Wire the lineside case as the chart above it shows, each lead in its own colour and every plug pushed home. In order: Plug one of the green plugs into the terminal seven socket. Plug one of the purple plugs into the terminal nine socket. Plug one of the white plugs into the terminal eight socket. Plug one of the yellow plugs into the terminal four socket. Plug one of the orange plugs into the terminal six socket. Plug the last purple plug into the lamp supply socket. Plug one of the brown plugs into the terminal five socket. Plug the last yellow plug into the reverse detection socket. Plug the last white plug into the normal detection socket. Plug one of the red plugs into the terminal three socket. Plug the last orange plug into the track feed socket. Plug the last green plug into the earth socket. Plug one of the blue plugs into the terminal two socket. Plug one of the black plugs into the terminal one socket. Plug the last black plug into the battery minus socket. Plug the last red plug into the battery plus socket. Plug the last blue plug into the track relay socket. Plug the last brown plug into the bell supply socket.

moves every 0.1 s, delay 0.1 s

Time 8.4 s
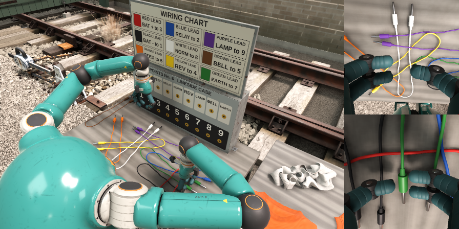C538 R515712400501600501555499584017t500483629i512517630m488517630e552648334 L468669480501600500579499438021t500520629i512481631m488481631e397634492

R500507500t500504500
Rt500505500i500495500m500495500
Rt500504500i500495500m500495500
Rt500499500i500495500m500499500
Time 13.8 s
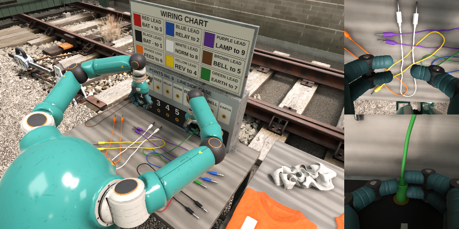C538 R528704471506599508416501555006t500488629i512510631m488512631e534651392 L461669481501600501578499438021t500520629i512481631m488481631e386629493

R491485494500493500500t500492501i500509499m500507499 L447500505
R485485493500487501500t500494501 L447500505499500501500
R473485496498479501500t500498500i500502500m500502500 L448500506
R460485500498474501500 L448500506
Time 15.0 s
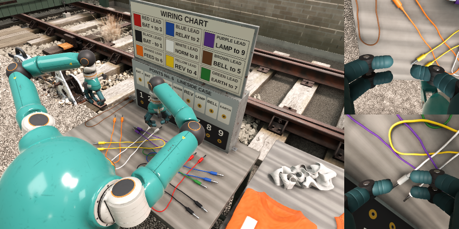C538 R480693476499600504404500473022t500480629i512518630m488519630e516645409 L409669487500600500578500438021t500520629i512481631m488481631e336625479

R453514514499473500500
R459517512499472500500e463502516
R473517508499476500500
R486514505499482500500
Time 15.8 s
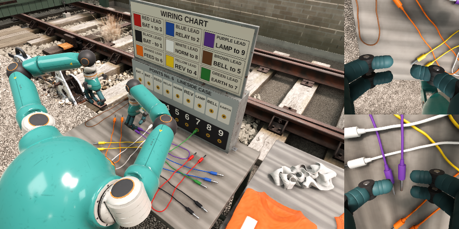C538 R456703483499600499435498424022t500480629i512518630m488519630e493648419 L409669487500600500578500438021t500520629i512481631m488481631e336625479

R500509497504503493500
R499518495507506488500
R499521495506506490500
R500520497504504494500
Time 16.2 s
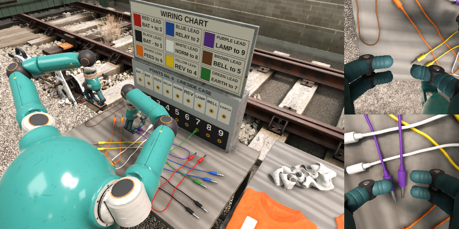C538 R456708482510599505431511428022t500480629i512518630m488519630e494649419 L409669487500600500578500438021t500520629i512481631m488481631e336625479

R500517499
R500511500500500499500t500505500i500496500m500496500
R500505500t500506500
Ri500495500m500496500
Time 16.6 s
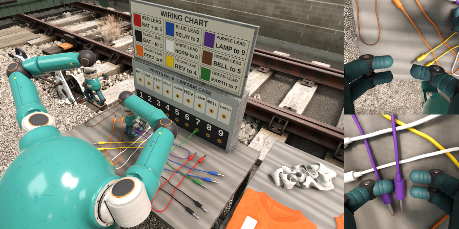C538 R456714482514599507430515430018t500482629i512517630m488517630e494653419 L409669487500600500578500438021t500520629i512481631m488481631e336625479

Rt500504500i500495500m500496500
Ri500495500m500496500
Rt500503500i500495500m500496500
Rt500498500i500495500m500501500
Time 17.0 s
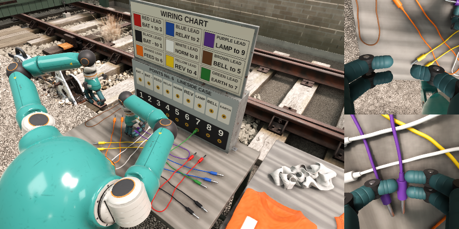C538 R456715482514599507430515430009t500487630i512511630m488513630e494653419 L409669487500600500578500438021t500520629i512481631m488481631e336625479

Ri500495500m500501500
Rt500504497i500497498m500496498
Rt500515491i500491494m500488494
Rt500523484i500485489m500482489
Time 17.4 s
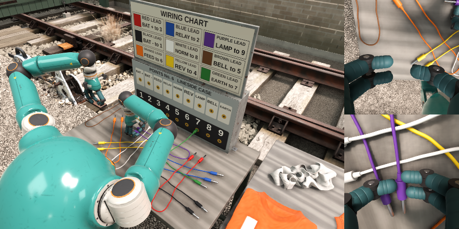C538 R456715482514599507430515430007t500487629i512508631m488512630e494653419 L409669487500600500578500438021t500520629i512481631m488481631e336625479

Rt500524481i500481486m500480487
Rt500525480i500480485m500479487
R500499500t500525479
R501496500500501500500
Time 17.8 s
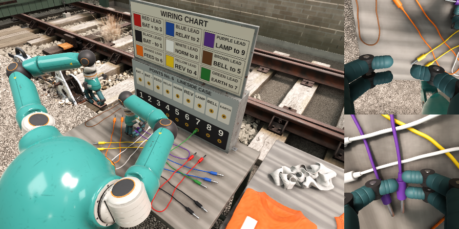C538 R456714482514599507430515430006t500487630i512508631m488512630e494653419 L409669487500600500578500438021t500520629i512481631m488481631e336625479

R503487498500505501500t500525478
R506478495500511501500
R518471489500517501500
R530469481499522502500e532484488
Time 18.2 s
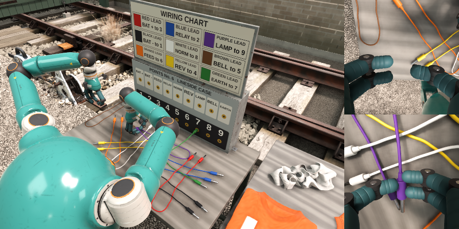C538 R458707480514599505422514439006t500488631i512509631m488512630e496650418 L409669487500600500578500438021t500520629i512481631m488481631e336625479

R539474475499523503500
R543481473500522503500
R547487472500520502500
R548491471499518502500
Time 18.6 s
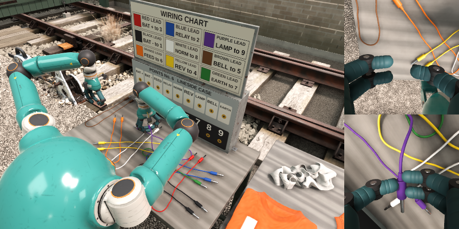C538 R478696467510599501405510472006t500488631i512509631m488512630e517645408 L409669487500600500578500438021t500520629i512481631m488481631e336625479

R548494471499517502500
R548496472500517502500e536498465
R550499473500517502500e534498463
R550501474500517501500e530500462
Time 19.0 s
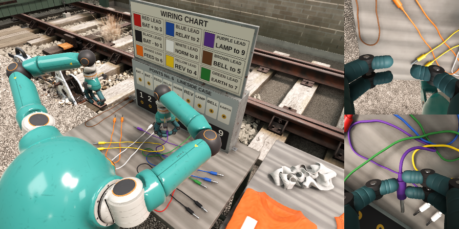C538 R500694455507600499400507498006t500488631i512509631m488512630e534645392 L409669487500600500578500438021t500520629i512481631m488481631e336625479

R550503474500517502500
R550503476501517502500
R551507478501519501500
R551508482501520501500
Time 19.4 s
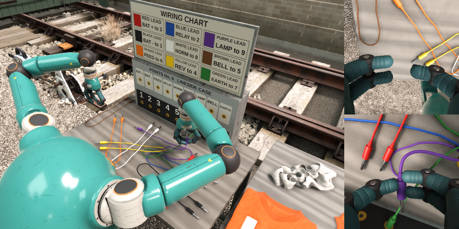C538 R523696444504600498403504526006t500488631i512509631m488512630e545647375 L409669487500600500578500438021t500520629i512481631m488481631e336625479

R551510487501522502500
R548513492502523502500
R537513500502521501500
R524511506501515500500
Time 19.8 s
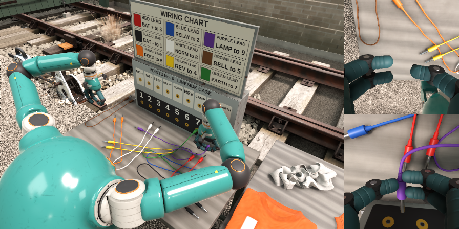C538 R543702441500600500417500556006t500488631i512509631m488512630e548650366 L409669487500600500578500438021t500520629i512481631m488481631e336625479

R511506506500508500500
hold
hold
R500500500
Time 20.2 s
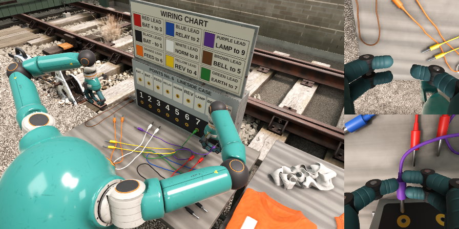C538 R546703442500600500422500562006t500488631i512509631m488512630e548650368 L409669487500600500578500438021t500520629i512481631m488481631e336625479

R501500501
R503498505501499500500t500525477i500479485m500480488e499495503
R506496509
R508498509500499500500
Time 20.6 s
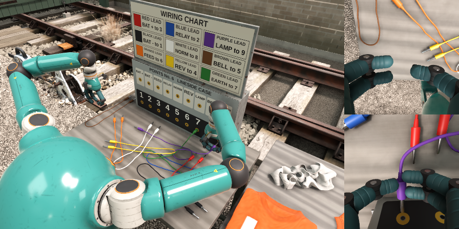C538 R547703444500600501421500561006t500488631i512509631m488512630e547650368 L409669487500600500578500438021t500520629i512481631m488481631e336625479

R507502508
R507501509502500498500
R508499510504500497500
R509498512505500496500
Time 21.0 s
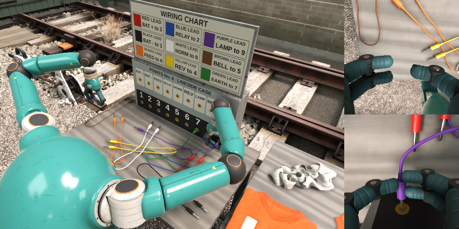C538 R550703447502600502421500561005t500488631i512509631m488512630e546649372 L409669487500600500578500438021t500520629i512481631m488481631e336625479

R510499513506500495500
R508499511
R507499510503500498500
R505499507
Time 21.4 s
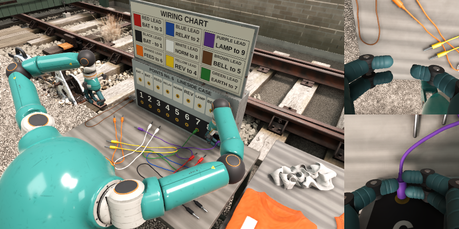C538 R553703451506600507421501561005t500488631i512509631m488512631e546650372 L409669486500600500578500438021t500520629i512481631m488481631e336625479

hold
R502499503t500526477i500478484m500477484
R501499502
R500499501
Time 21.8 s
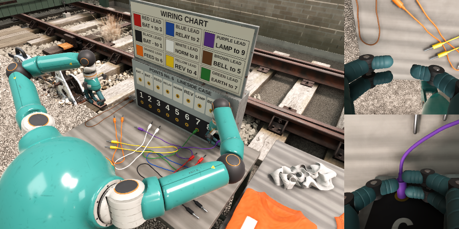C538 R553703452507599508421501561005t500488631i512508631m488512631e546650372 L409669487500600500578500438021t500520629i512481631m488481631e336625479

R499499499500500500500
R498499499
hold
hold
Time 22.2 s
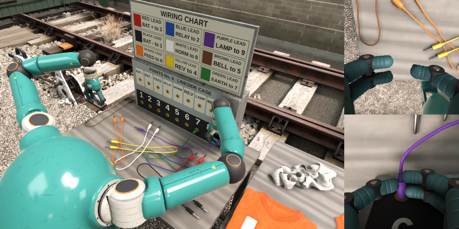C538 R553703452507599508421501561005t500488631i512508631m488512631e546650372 L409669487500600500578500438021t500520629i512481631m488481631e336625479

R498499499500499501500t500526478i500478485m500477485
Rt500519484i500485489m500483489
R498499499t500505494i500499496m500496496
Rt500494499i500509499m500506499
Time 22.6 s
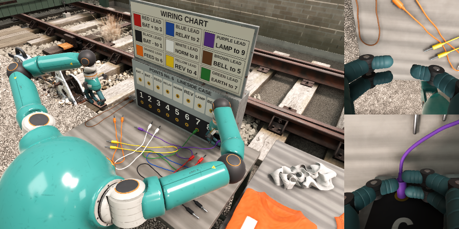C538 R553703452506600508421500561005t500488631i512508631m488511631e546650372 L409669487500600500578500438021t500520629i512481631m488481631e336625479

Rt500492500i500511500m500508499
Rt500491500i500510501m500508500
Rt500495500i500505501m500504501
Rt500499499i500501500m500501500
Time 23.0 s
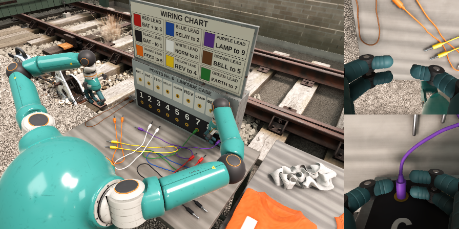C538 R553702451506600508420500561023t500479630i512519631m488519630e546649372 L409669487500600500578500438021t500520629i512481631m488481631e336625479

R500499500t500501500
R499496499
R497492498
R491488497499499500500
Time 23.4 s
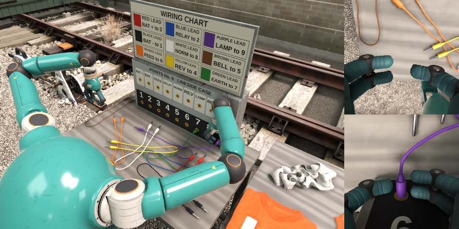C538 R552701451506600508420500560022t500480630i512519631m488519630e546649372 L409669487500600500578500438021t500520629i512481631m488481631e336625479

R482484497499498500500
R467483504499496501500
R455485513499495502500
R449489520498496501500e487494527
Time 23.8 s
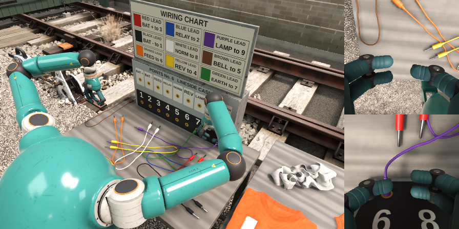C538 R539694453504600507417500556022t500480630i512519631m488519630e544646375 L409669487500600500578500438021t500520629i512481631m488481631e336625479

R449493523498496501500e484494530
R449497525499496501500
R450499526499497501500
R451502527499497501500
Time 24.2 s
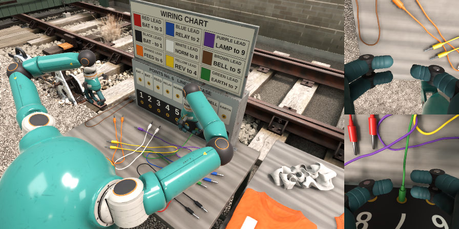C538 R519692462503600505414500552022t500480630i512519631m488519630e538645386 L409669487500600500578500438021t500520629i512481631m488481631e336625479

R452504527499497501500
R451506528499497501500
R452508528499496501500
R453512528499496501500e461501530
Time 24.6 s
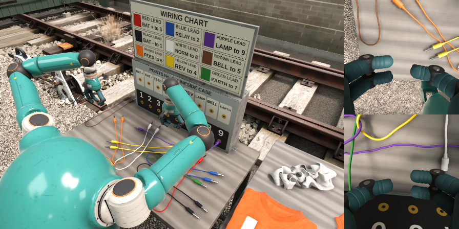C538 R497694474501600503412500548022t500480630i512519631m488519630e525646402 L409669487500600500578500438021t500520629i512481631m488481631e336625479

R457516527499496501500e460502526
R468518520500495501500
R481518512500496501500
R492512506500498501500
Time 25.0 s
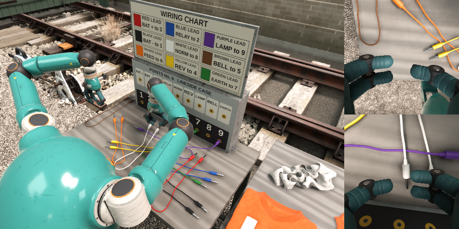C538 R480701484500600501409499541022t500480630i512519631m488519630e508647413 L409669487500600500578500438021t500520629i512481631m488481631e336625479

hold
hold
hold
R502509498500499500500
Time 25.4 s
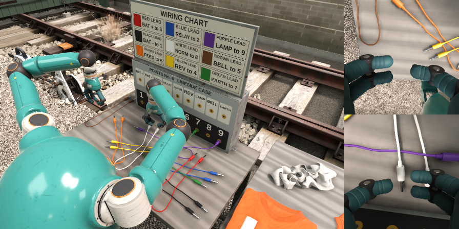C538 R479703485499600501409499541022t500480630i512519631m488519630e506649415 L409669487500600500578500438021t500520629i512481631m488481631e336625479

R503519497
R503523498500499501500 L500500500
R502521499
R501518499
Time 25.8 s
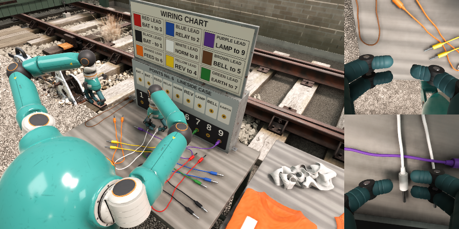C538 R480711484499600501408498539022t500480630i512519631m488519630e507653414 L409669487500600500578500438021t500520629i512481631m488481631e336625479

R500513499t500504500i500496500m500496500
R500506500t500505500i500495500m500495500
Ri500495500
Rt500503500i500495500m500495500
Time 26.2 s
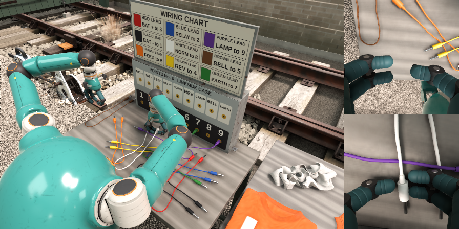C538 R480715484498600501408498539014t500484630i512515631m488515630e507656413 L409669487500600500578500438021t500520629i512481631m488481631e336625479

Rt500503500i500495500m500495500
Rt500503500i500495500m500500501
Rt500498500i500495500m500501500
R500501500i500495500
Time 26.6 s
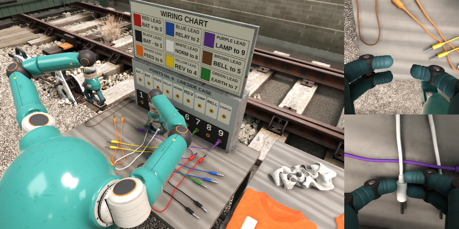C538 R480715484498600501408498539009t500486630i512510631m488513631e507656413 L409669487500600500578500438021t500520629i512481631m488481631e336625479

Rt500509494i500493496m500491495
Rt500520486i500488491m500484491
R500500500t500526480i500482486m500478486 L500500500500501500500
R500497500t500524482 L502501498500506500500
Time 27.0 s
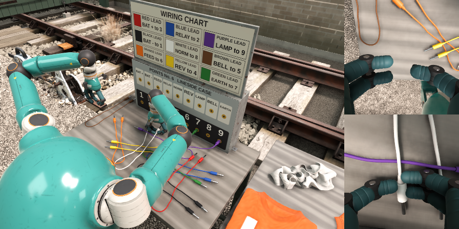C538 R480716484498600501408498539005t500488628i512507630m488512630e507656413 L409669487500600500578500438021t500520629i512481631m488481631e336625479

R501493500m500479487 L505504493500513500500
R502484498500501499500i500481487 L511509484500520500500
R505475494499502499500t500524481 L517513475500525500500
R515466485499504500500e521481489 L521516468500525500500e522504513
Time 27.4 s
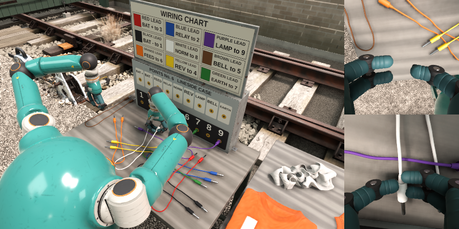C538 R481710483499600501408499540004t500488629i512508630m488511630e508655413 L413672482500600500561500421021t500520629i512481631m488481631e338626481

R525464475500505500500 L523518466500523500500e527503514
R534471467500505500500 L524518466500523500500e533508516
R539482463499506500500 L523518466500523500500e536511516
R543490462499506500500t500524480i500480486m500478486 L522518468500525500500e539510514
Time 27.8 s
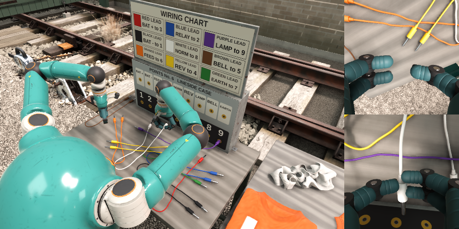C538 R493697471500600501412499547004t500489629i512508630m488512630e521647405 L423680467500600501529501404021t500520629i512481631m488481631e350629487

R544495463500505500500 L520515471500525500500
R546501465499505500500 L513510480500522500500
R547506469499505500500 L506505490499516500500
R549511476499505500500 L502502497499509499500
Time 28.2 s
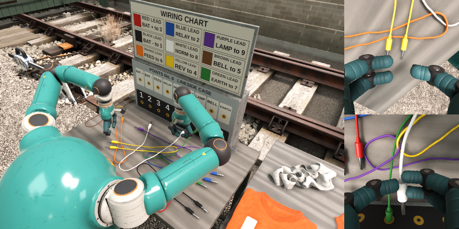C538 R516696454500600501416499555004t500489629i512508630m488511631e540648384 L430685456500600501492501400021t500520629i512481631m488481631e366633493

R548516484499506500500
R538517496500505500500 L500500501500500500500
R526515506500504500500
R513509507
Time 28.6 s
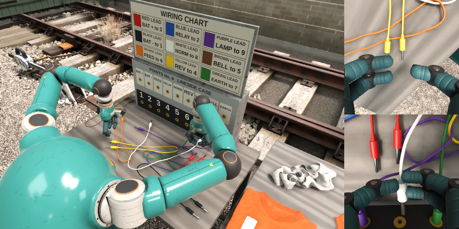C538 R533703451499600500421499561004t500488629i512508630m488511631e543651377 L431686456500600501489501401021t500520629i512481631m488481631e366634493

hold
hold
hold
hold
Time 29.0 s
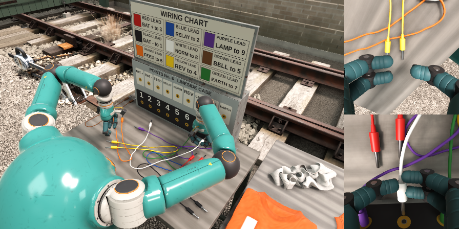C538 R533704452500600500421500562004t500488629i512508630m488511631e543652378 L431685456500600501489501401021t500520629i512481631m488481631e366634493

L500500500
R501499501
R503498505
R505498508
R507500509
